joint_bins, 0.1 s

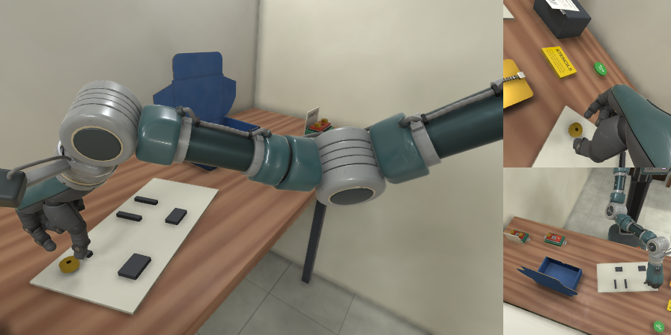R joints 49 7 -40 72 17 -75 30, 689 1 50, 0 -1 -100, 99 11 0, 21, tips 15 21 125, 15 72 125, 6 43 74, -10 40 66, -22 39 59. Torso joints 726. Base. Camera 346 188 345, 28 -84 -46, -94 -34 5

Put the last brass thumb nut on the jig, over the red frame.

126 127 127 124 127 133 128 57 128 128 128 128 128 128 128 128 128 128 128 128 128 128 128 128 128 128 128
